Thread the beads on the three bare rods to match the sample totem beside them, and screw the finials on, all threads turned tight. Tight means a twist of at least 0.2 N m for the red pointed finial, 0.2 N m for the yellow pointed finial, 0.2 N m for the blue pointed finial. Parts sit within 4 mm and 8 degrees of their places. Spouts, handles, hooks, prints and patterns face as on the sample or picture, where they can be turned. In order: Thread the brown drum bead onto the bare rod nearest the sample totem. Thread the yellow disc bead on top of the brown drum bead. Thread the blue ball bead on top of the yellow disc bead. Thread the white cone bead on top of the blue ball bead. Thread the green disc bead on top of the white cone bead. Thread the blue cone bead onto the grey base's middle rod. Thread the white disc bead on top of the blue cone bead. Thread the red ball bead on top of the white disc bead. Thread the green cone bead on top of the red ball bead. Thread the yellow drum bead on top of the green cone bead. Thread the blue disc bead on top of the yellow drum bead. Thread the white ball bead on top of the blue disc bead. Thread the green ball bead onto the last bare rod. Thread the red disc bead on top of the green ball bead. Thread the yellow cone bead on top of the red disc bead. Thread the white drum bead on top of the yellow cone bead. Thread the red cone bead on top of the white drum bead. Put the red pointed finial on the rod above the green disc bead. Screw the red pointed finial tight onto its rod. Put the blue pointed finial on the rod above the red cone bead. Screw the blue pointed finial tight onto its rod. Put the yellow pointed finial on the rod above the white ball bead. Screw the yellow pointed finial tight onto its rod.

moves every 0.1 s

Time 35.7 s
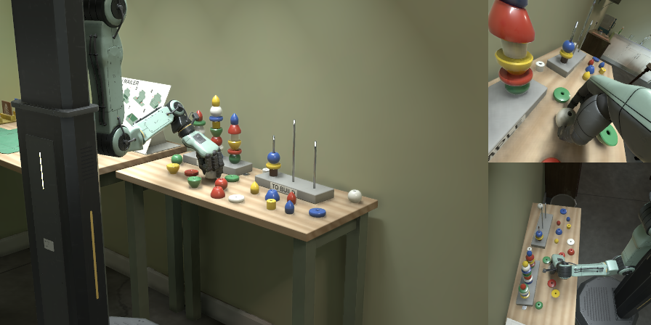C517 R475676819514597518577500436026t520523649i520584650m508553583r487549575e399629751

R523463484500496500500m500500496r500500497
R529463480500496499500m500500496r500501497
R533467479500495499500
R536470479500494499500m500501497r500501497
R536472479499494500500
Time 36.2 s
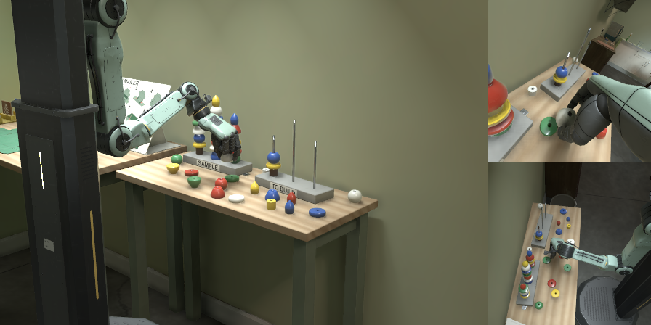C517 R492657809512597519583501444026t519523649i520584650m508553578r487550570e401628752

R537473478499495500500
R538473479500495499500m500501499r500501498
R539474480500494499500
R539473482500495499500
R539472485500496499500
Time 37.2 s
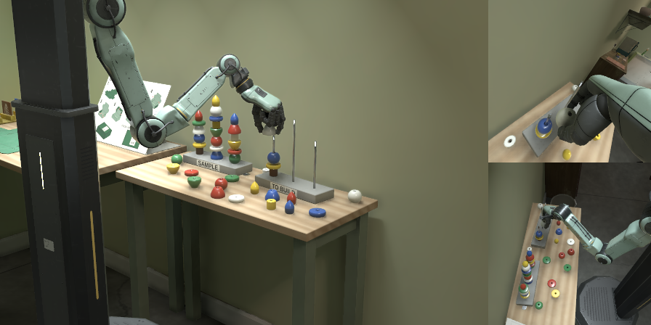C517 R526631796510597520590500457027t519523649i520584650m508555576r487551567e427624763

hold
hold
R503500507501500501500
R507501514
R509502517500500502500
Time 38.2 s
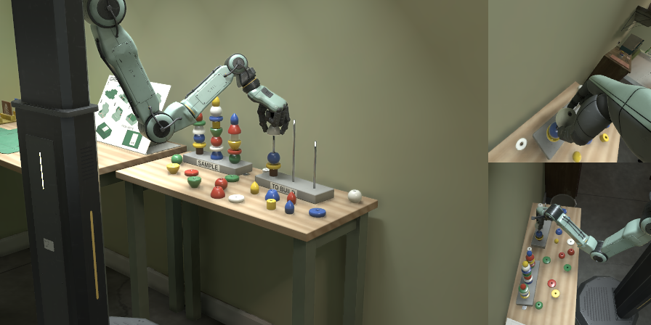C517 R531634804506598521590504457027t519523649i520584650m508555576r487551567e432621767

R499507500
R499508500
R500511500
R500514500
R500521499
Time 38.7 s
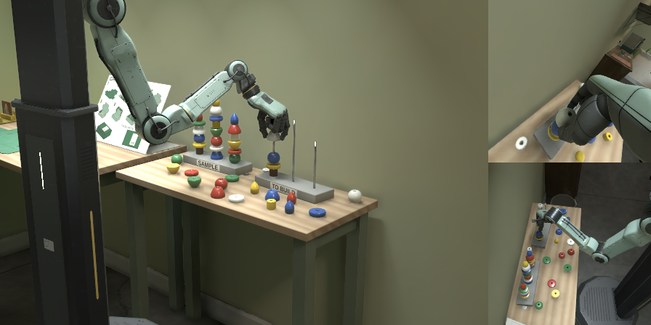C517 R531640805506598521590504457027t519523649i520584650m508555576r487551567e430622766

R500526499
R500523500
R500516500
R499508500
R499502500t503521496r500501500
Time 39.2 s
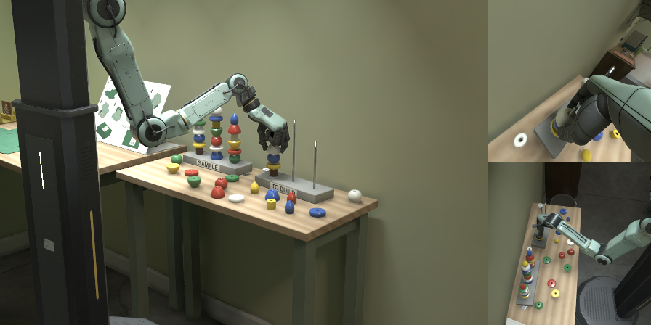C517 R531650805506598521590504457027t519523649i520584650m508555576r487551567e426624764

hold
hold
R500500500500501500500t500511498i501490498
R500500500500502500500t499500500i500499500r500499500
R500500500500502500500t499499500i500501500
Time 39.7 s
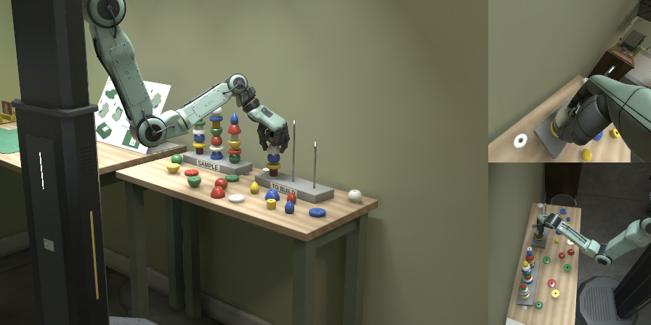C517 R531650805507598521590503456028t520522649i520585650m508555576r487551567e426624764

R500500500500502500500
R500500500500502500500t499500500i500501500
R499500499500502500500t500499500i500501500
R495497491500502500500t500496500i500505500m500500501r500500501
R491494483t500493500i500510500m500499506r500499506
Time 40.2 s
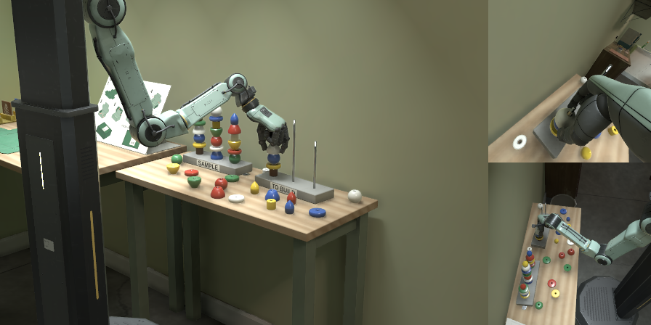C517 R530650803508598520588503452032t520519649i520588650m508555576r487551567e426624764

R489494480t500491500i500512500m500500507
R487496483500501500500t500490500i500512500m500500507r500499507
R479502493501505499500i500508500m500500506r500499506
R470508503502509497500t500497500m500499505r500499506
R465512509503512496500m500499504
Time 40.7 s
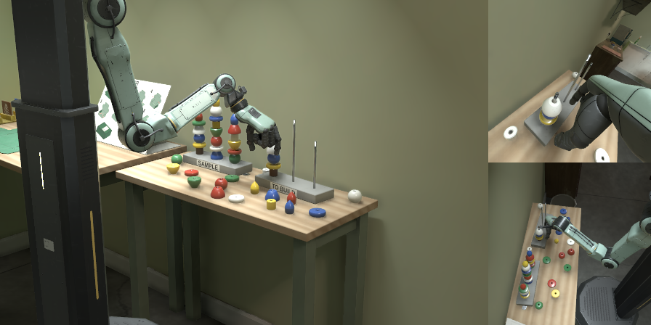C517 R520649797512597522584502446051t519508649i520603650m508554587r487549578e415627759

R465514513503514496500t500501500m500499503
R468516514504516495500
R470516515504516495500
R471516516504515496500
R470516516504515496500
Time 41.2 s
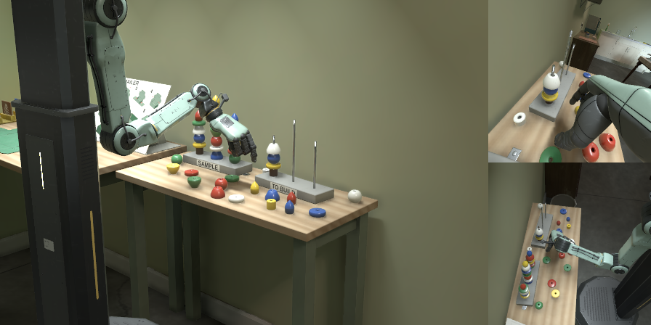C517 R502658805528593523565499424050t519508649i520603650m508553590r487548580e404628755

R469518517504515496500
R469520518503514496500
R475519515502510497500
R482516511502506499500
R491510506
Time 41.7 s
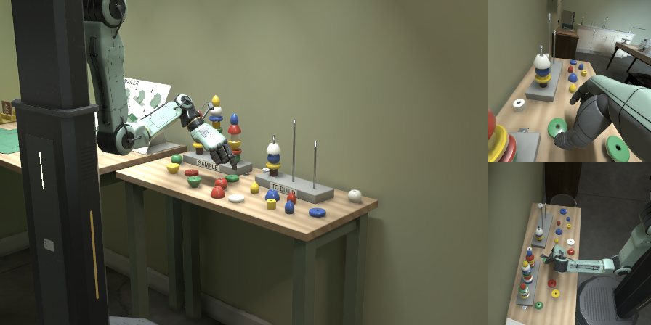C517 R488667813540590520546499411050t519508649i520603650m508553590r487548580e402628755

hold
hold
hold
R503508502t500501500i500499500
R506516504t500504500i500496500
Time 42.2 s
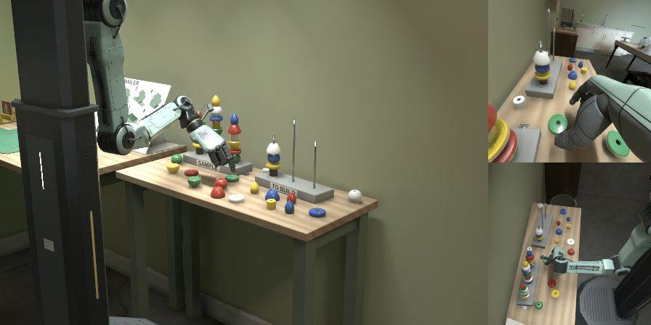C517 R488669814539590520546500411050t519509649i520603650m508553590r487548580e403628756

R508521504
R508521504t500504500i500496500
R507517504t500504500i500496500
R505512503t500504500i500496500
R502507501t500504500i500495500
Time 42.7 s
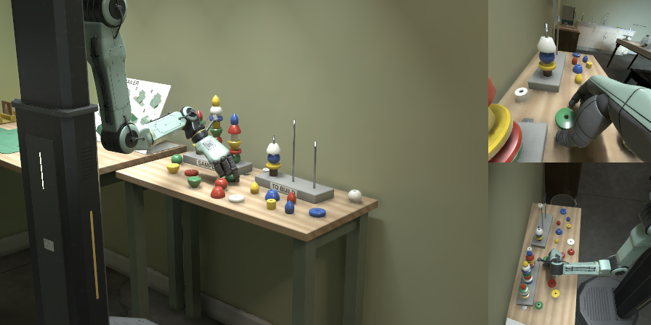C517 R492679816539590520546500411041t519515649i520597650m508553590r487548580e405628759

R501503500t500504500i500495500
Rt500504500i500495500
R500501500t500504500i500495500
Rt500504500i500494500
Rt500505500i500494500
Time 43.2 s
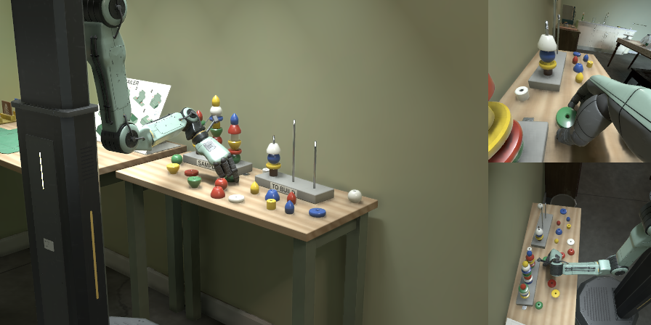C517 R492680816539590520546500411033t520518649i520589650m508553590r487548580e405628759

Ri500494500
Rt500501499i500498499
R500499500t500508499i501492498m500500498r500500499
R502490498500499500500t500515498i502485497m500500496r500500496
R504477496500497500500t501519497i502482496
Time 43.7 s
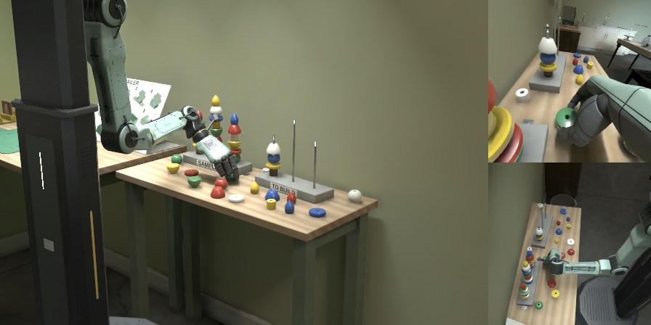C517 R493677816538590521547500412029t520520649i520586650m508553587r487549577e405628758

R509466490500492500500m500500496r500500496
R515458485500488500500t502519497i502482496m500500496r500500497
R520457480500485499500m500500496r500500497
R524459478500484499500m500500496r500501497
R526462477500483499500
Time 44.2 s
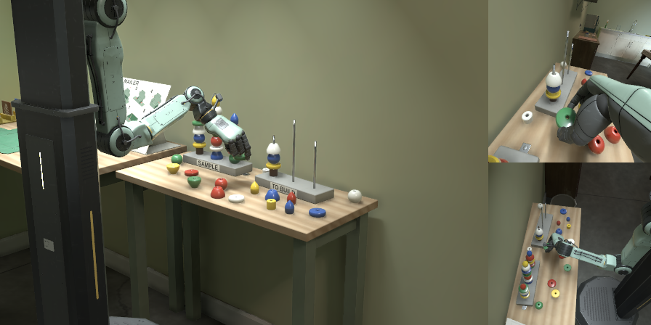C517 R503655807531590530568501427029t520521649i520585650m508553581r487549572e401628752

R527464477500482499500m500500496r500501497
R528465477500483499500
R531465478500484499500m500501497r500501497
R533467480499485500500
R533470484499487499500
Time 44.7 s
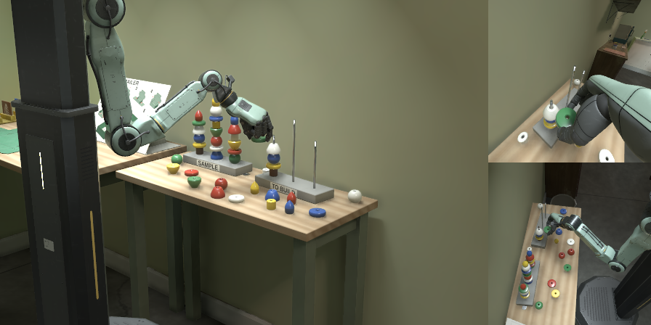C517 R519636795521590538588501452030t520521649i520585650m508554576r487551568e408628754

R527478494500492499500r500501499
R518487502500496500500
R509494504
R503498502500500499500
hold
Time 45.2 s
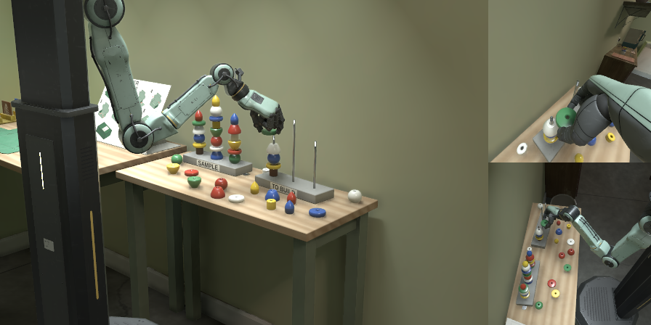C517 R526631795519590540590500457030t520521649i520585650m508554576r487551568e417627757

hold
R503500507
R507500515500500501500
R509501519
R509502519500500501500
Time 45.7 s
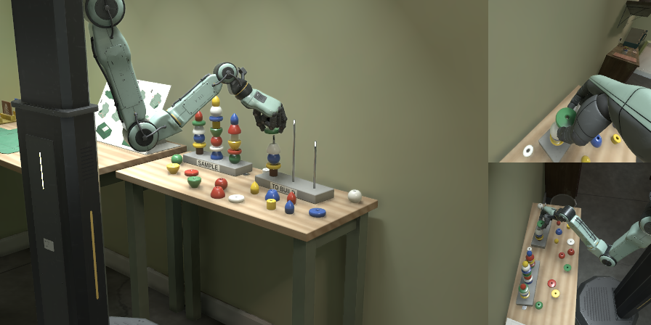C517 R529632801518590540590501457030t520521649i520585650m508554576r487551568e421626759

R506503513
R503504507
R501505502500500500500
R500506500
R500507500
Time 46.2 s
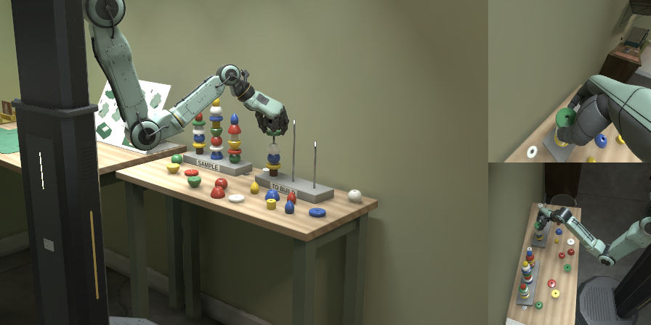C517 R530635804517590540590501457030t520521649i520585650m508554576r487551568e422625760

R500508500
R500510499
R500512499
R499512500
R500511500
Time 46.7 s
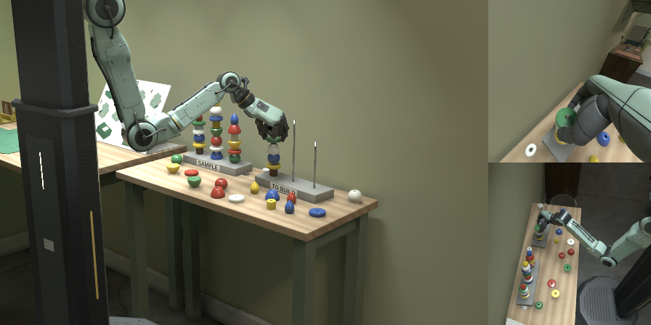C517 R530641804517590540590502457030t520521649i520585650m508554576r487551568e420626759

R500506500
hold
hold
R499500500500501500500t501515498i502487498
R500500500500502500500t500505499i500495499
R500500500500503500500t500499500i500500499
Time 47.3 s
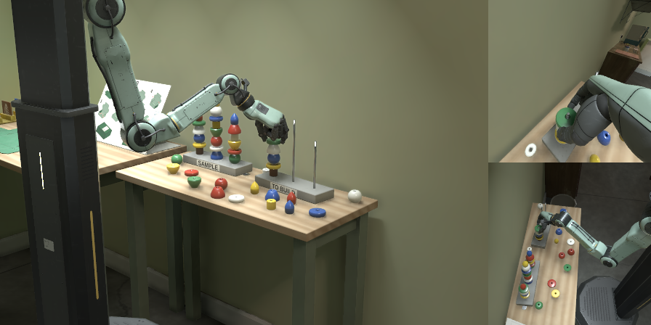C517 R530642804518590539590501456030t520521649i519586650m508554576r487551568e419626759

R500500500500503500500i500501500
R499500500500502500500t500499500
R499499499500502500500i500501500
R496497492t500497500i500502500
R492495483t500494500i500508500m500499504r500499503
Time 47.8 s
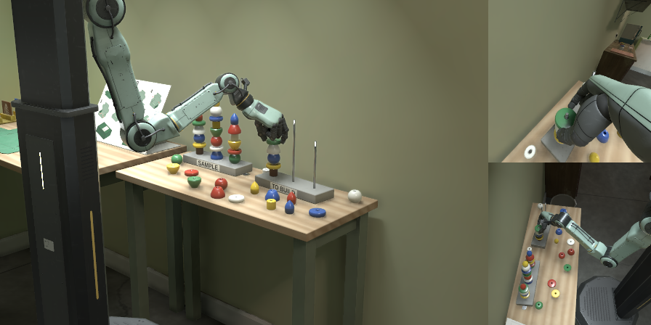C517 R530641803520590539588501452034t520518649i519588650m508554576r487551568e418626759

R489494477t500492500i500511500m500499508r500497507
R489495474499501501500t500493500i500510500m500498509r500497508
R491505471499505501500t500497500i500506500m500500507r500499507
R493515467498510501500m500500505r500500505
R494523465497513502500t500501500
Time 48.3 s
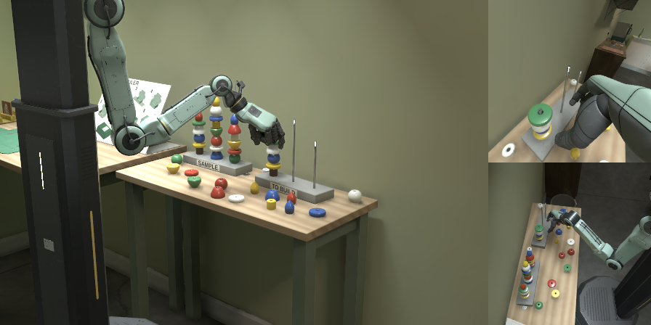C517 R525643787521591536584502446047t520510649i519601650m508552587r487549577e411628754

R496526465497515502500m500500502r500500502
R497528467497516502500
R497530469496516503500
R497531470496515503500
R498531471497513502500
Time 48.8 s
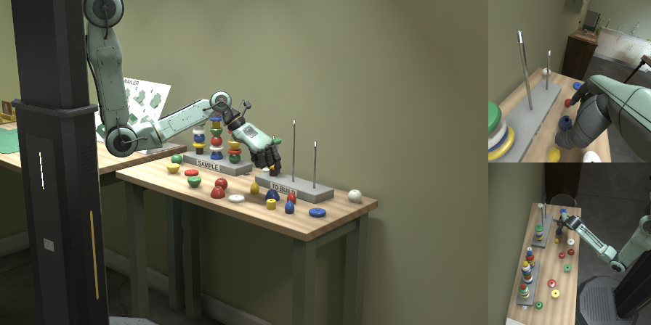C517 R523659769525594524565502424046t520511649i519601650m508552589r487549579e406628752

R499527477498509501500
R499520486498506501500
R499511493
hold
hold
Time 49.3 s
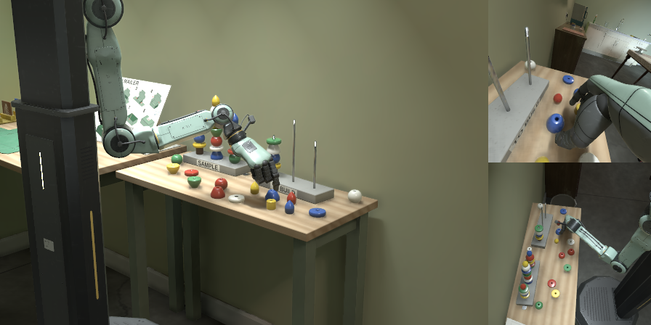C517 R522668761526595519557501418046t520511649i519601650m508552589r487549579e404628751

hold
R503507502t500504500i500496500
R506516504t500505500i500495500
R507521506t500505500i500495500
R508522506t500505500i500495500
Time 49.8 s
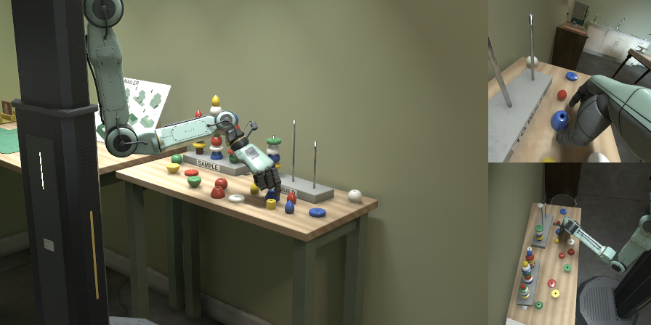C517 R525675763526595519557501418039t520516649i519596650m508552589r487549579e406628752

R507518505t500504500i500495500
R504512503t500504500i500495500
R502507502t500504500i500495500
R501504501t500504500i500495500
Rt500504500i500495500
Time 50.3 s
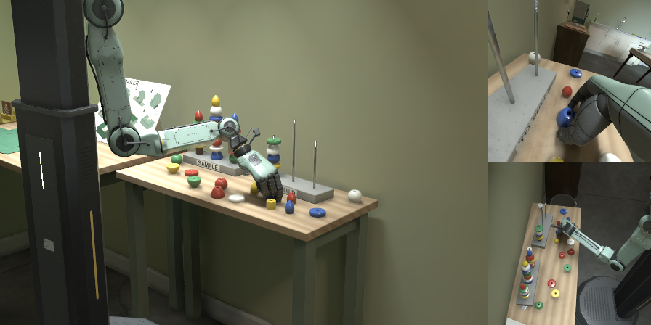C517 R527680764526595519557501418031t519520649i519589650m508552589r487549579e408628753

Rt500504500i500495500
Rt500505500i500495500
Rt500505500i501495500
Rt500504499
Rt501511498i502489498m500500498r500500498
Rt501518497i502482496m500500496r500500496
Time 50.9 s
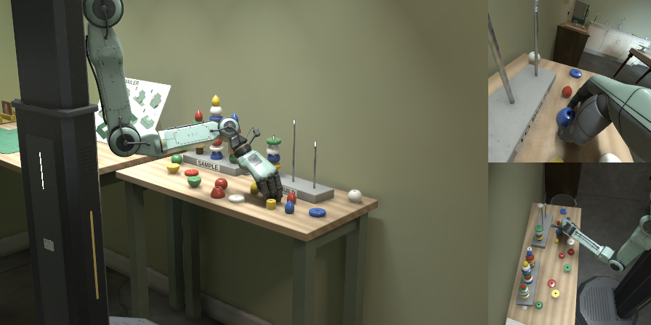C517 R527680764526595519557501418026t520524649i520586650m508552588r487549578e408628753

Rt501519496i502480495
R500500500t501520496i502480495m500500496r500500497
R500489500500499500500i503480495m500500496r500500497
R501476501500497500500m500500496r500500497
R504461502500494500500t502520496m500500496r500501497
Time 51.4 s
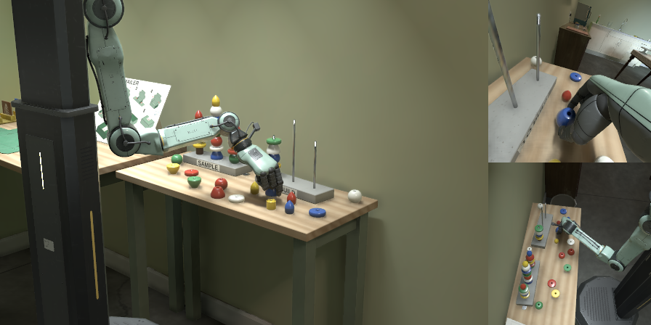C517 R527673765526595520560501420025t519524649i520585650m508552581r487549573e408628752

R507450502500491500500m500500496r500501497
R509446504500488500500
R511448505500487500500m500501497r500501497
R512449506500486500500
R513448508500486500500
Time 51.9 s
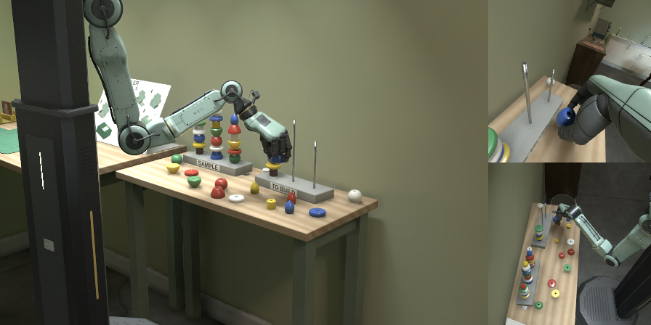C517 R533644767520595525577500436026t519524649i520585650m508553577r487550569e416627754

R514449510500486500500m500501499r500501498
R515450511500486500500
R516451513501488500500
R516454516501490500500
R513463516500493500500
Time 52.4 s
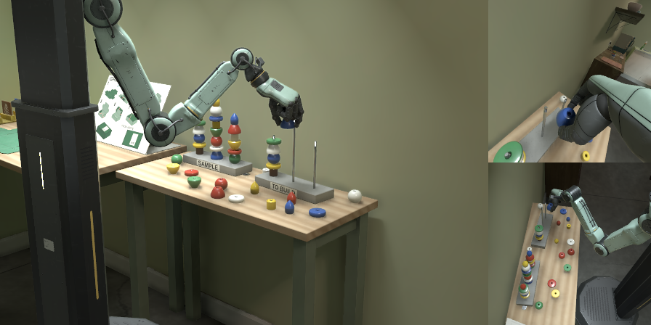C517 R541618775515595529589500455026t519524649i520585650m508554576r487551567e437621756

R509474514500496500500
R504486509
R501495503500499500500
hold
R500500499t503521496
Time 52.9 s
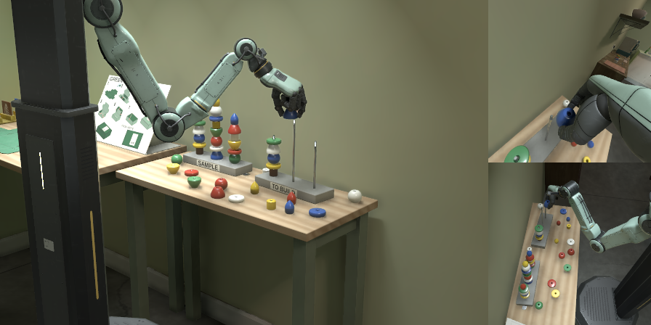C517 R542613778513595529590500457026t519524649i520585650m508554576r487551567e443618758

hold
hold
R503500507501500501500
R506500513501500502500
R508501517501500502500
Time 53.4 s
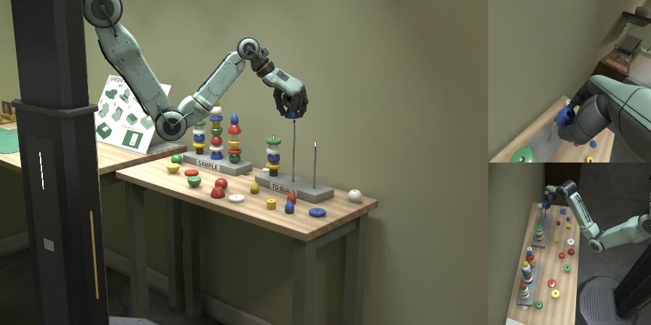C517 R544613782512595530590502457026t520524649i520585650m508554576r487551567e445617759

R508502517501500502500
R506502512
R503504506500500501500
R500505502
R499505501
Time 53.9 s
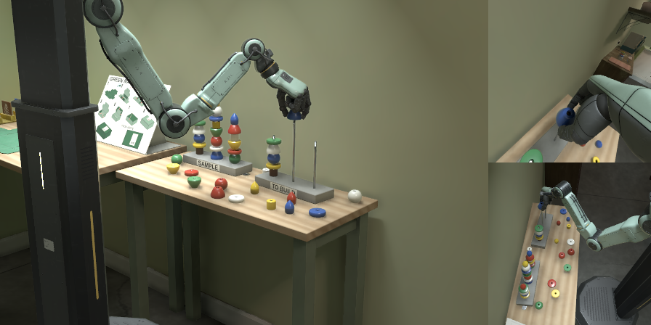C517 R546616786510595531590505457026t520524649i520585650m508554576r487551567e447616762

R500507500
R500509500
R499515500
R499523500
R500534500
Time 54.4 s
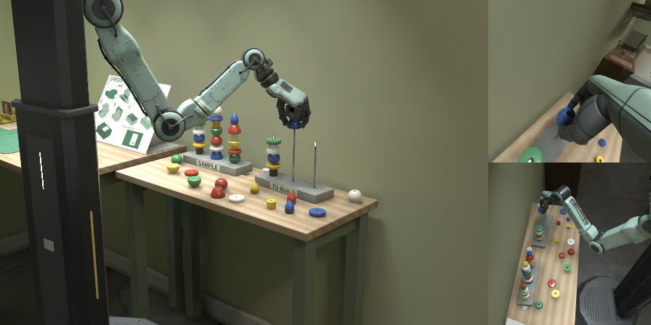C517 R546625786509595531590505458026t520524649i520585650m508554576r487551567e443618761

R500542500
R500545500
R500546500
R499546500
R499546500
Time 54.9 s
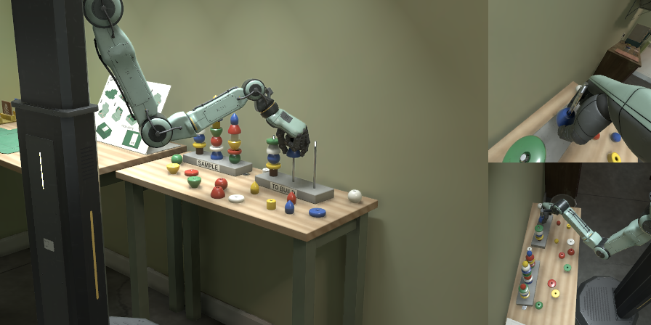C517 R546651786509595531590505458026t520524649i520585650m508554576r487551567e433622758

R500546500
R499544500
R499536500
R499527500
R500514500
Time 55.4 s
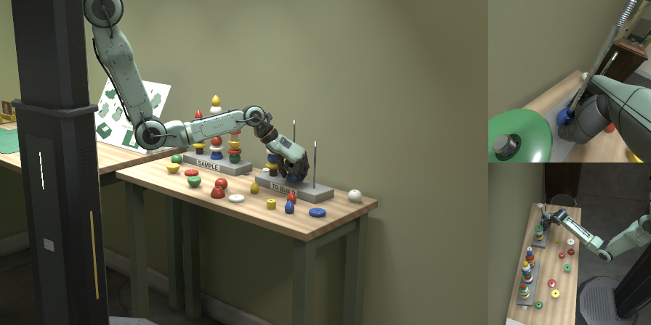C517 R546671786509595531590505458026t520524649i520585650m508554576r487551567e428624757

R500504500
hold
hold
R500500500500499500500t502510498i501490498
R500500500500498500500t501500500i500499500
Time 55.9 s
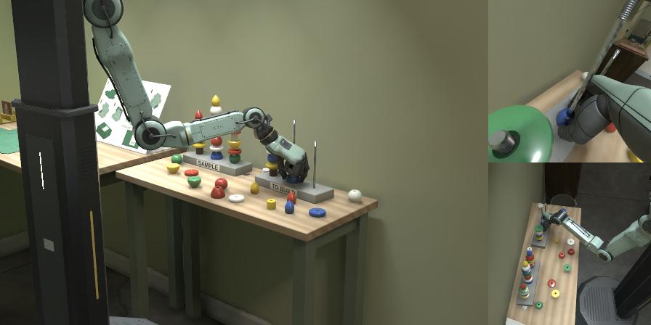C517 R546671786509595531591504459027t520524649i520585650m508554576r487551567e428624757

R500499500500498500500t500499500i500501500
R500500500500498500500
R500500500500497500500t499499500i500501500
R499499498t500499500i500501500
R496497490500499500500t500495500i500505500m500500501r500500501
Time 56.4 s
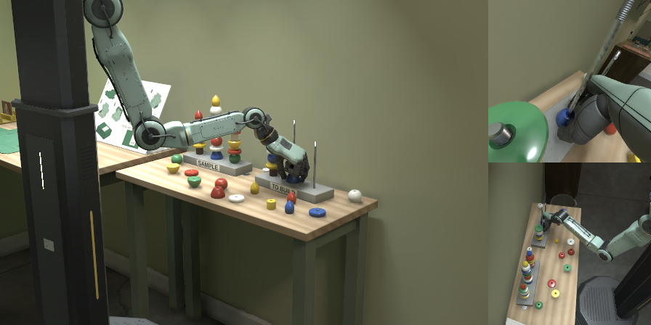C517 R546671786508595531592504462030t520522649i520588650m508554576r487551567e428624757

R491494482t500493500i500508500m500499506r500498506
R486492476501498500500t500491500i500510500m500498509r500497508
R481493474501495500500t500491500i500511500m500498509r500497508
R474494476502490500500t500493500i500509500m500500507r500499506
R469496478503486500500r500500504
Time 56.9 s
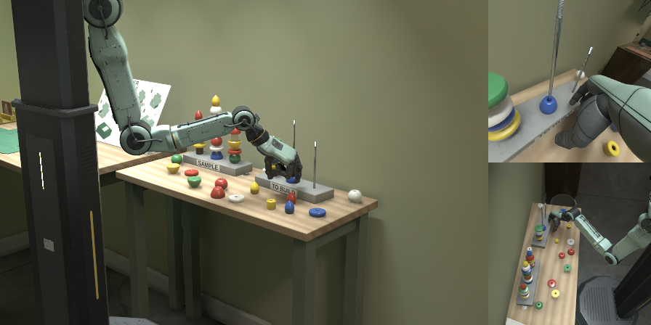C517 R535667773505594534596505473048t520510649i520603650m508552587r487548577e419627752

R469497480503484499500m500501503r500501503
R470497483503483498500
R471498485503482499500r500500501
R472499485503482500500
R472500486503483500500
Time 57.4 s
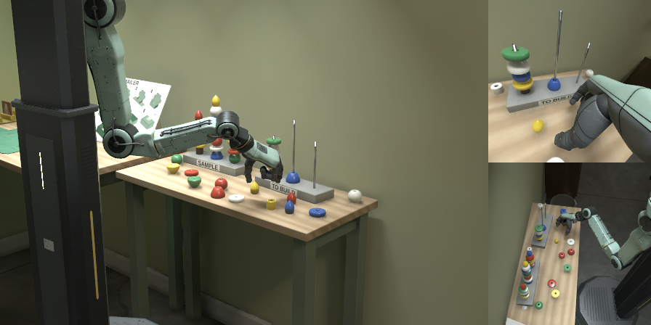C517 R518666764495592539600503506050t520509649i520604650m508553589r487548580e408628749

R471501486503483499500
R469501485503483499500
R467502484503484500500
R472505487502488501500
R479507491501493501500
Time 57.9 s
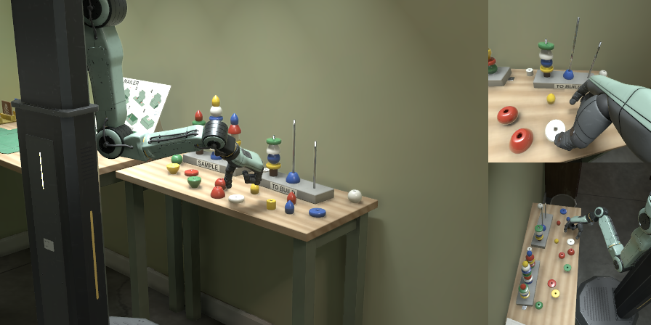C517 R502667757487590541595499532050t520509649i520604650m508553589r487548580e402628749

R489505495501497501500
hold
hold
hold
R499508503t500503500i500498500
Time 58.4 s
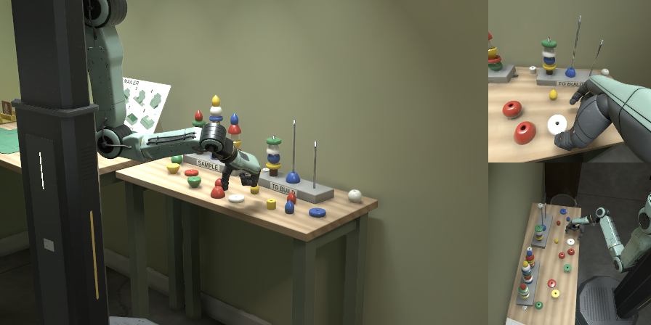C517 R500668756486590542594500533050t520509649i520604650m508553589r487548580e402628749

R497517507t500504500i500496500
R496521509t500504500
R496522509t500504500i500496500
R497518508t500504500i500496500
R498513506t500504500i500496500
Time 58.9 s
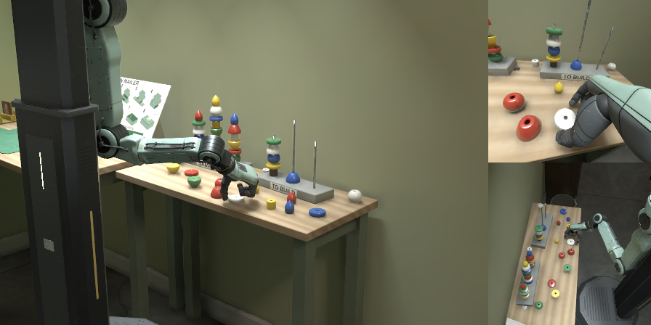C517 R498679761485590542594500533041t520515649i520597650m508553589r487548580e398629750

R499507503t500504500i500495500
R499503501t500504500i500495500
Ri500495500
Rt500504500i500495500
Rt500504500i500495500
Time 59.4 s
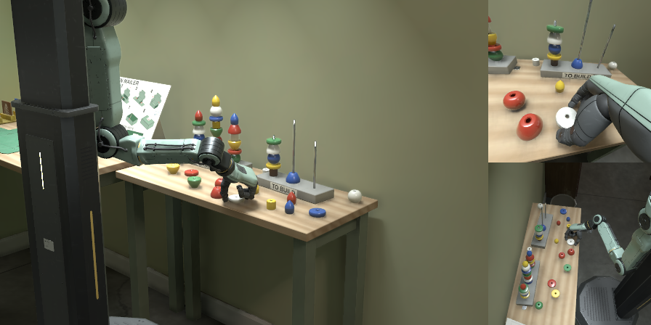C517 R498680761485590542594500533035t520518649i520591650m508553589r487548580e398629750

Rt499505500i500494500
Rt499505500i500494500
Rt499505500i500494500
R500500501t499505499i500495499
R502490501500501500500t500512498i501488497m500500497r500500497
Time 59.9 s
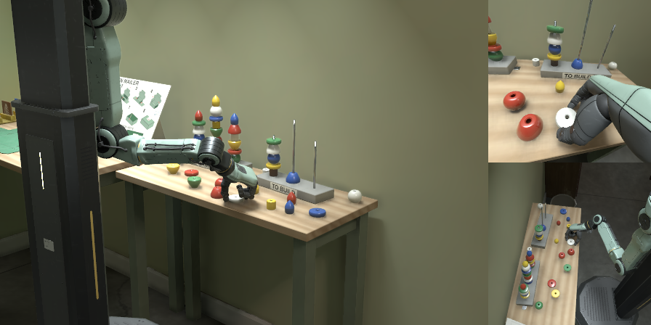C517 R498679761485590542594500533031t520519649i519587650m508553589r487548580e398629750

R506476501500502500500t501519497i503482496m500499496r500500496
R513462502500506500500t502519497
R520455503500510500500t502520497i503481496m500500496r500500497
R525453504500512500500m500500496r500500497
R528455506500513500500m500500496r500500497
